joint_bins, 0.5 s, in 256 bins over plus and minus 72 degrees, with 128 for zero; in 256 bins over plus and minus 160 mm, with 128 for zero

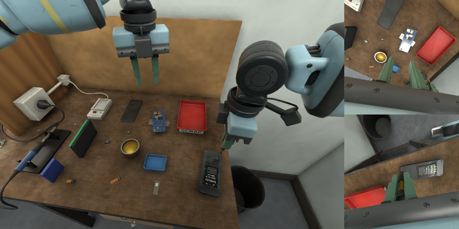R joints 142 29 -102 108 103 -82 -9, 482 -100 80, 0 1 -100, -100 9 0, 12. L joints 143 25 -88 82 104 -102 79, 568 122 196, 0 0 -100, 35 -94 0, 32. Torso joints 267. Base. Head 8 45. Camera 236 11 409, 70 10 -71, 14 -99 0

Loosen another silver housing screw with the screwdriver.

130 128 128 130 129 128 133 0 128 128 128 128 128 128 128 75 128 128 128 128 128 128
